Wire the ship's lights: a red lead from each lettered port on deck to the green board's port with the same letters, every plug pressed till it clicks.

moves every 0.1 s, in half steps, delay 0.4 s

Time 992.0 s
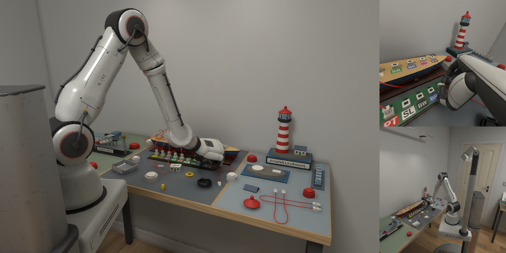C517 R519627528501587549597487522000t524553654i526579656m510561594r486558584l470558575e454485455

R499494510513490515500
R499494512515490515500
R497496512517490517500
R497498512517490517500
R496498506
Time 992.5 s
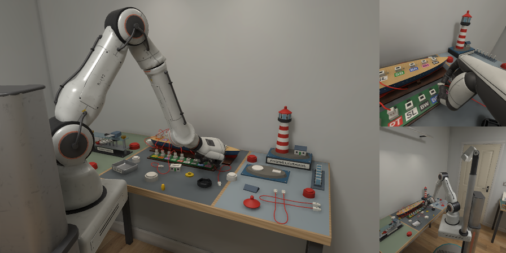C517 R518625530495584553597491524000t524553654i526579656m510564590r486560580l469559572e454485453

R498498500504498504500
hold
hold
R500510500
R500518500
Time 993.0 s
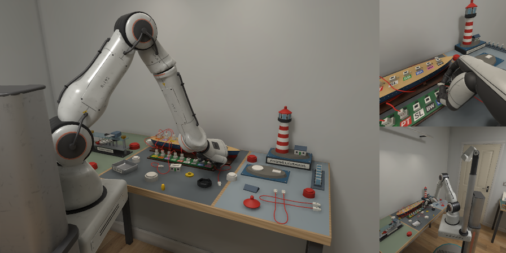C517 R517624533480575563595500531000t524553654i526579656m510564589r486561579l469560572e460488452

R500516500
R500508500
R500506498
R498506498
R498506498
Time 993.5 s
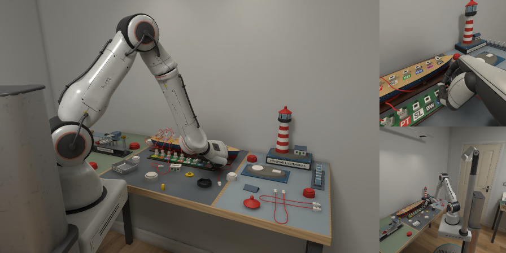C517 R517626534479575563595500532000t524553654i526579656m510564589r486561579l469560572e462489452

R498506498502500500500
R500506498512498505500
R498506498521498508500
R498504496517500507500
R498502498
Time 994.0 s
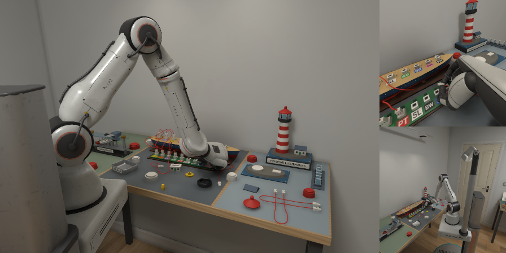C517 R517628534479575563595500532000t524553654i526578655m510564589r486561579l469560572e463491453

hold
hold
Rt501508497i501494498m500499501r499500501l501499501
Rt502515493i502487494m500499503r499500502l501499502
Rt503523487i504479488
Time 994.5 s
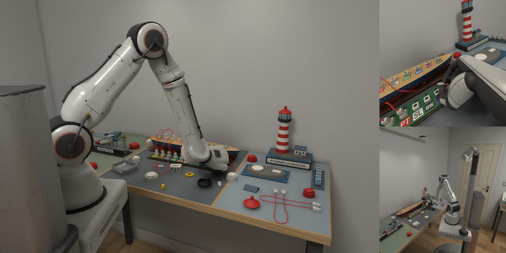C517 R517628534476566571595500532000t525553654i526579655m510564589r486561579l469560572e468494453

Rt504524487i505478487m500500501r500501500
Rm500500499r500501499l500500499
Rt503525486r500501498
R498498498m500501498
R498494498
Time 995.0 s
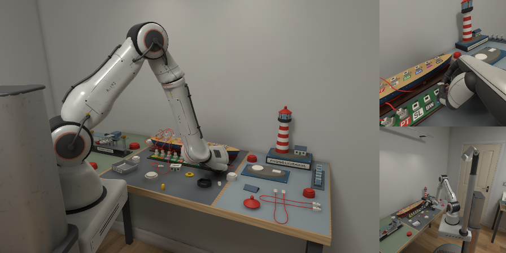C517 R517628534476566571595500532000t525554653i526578656m510563591r485560581l469559574e468494453

R498484500
R498472500
R498454498
R498446498
R498462500
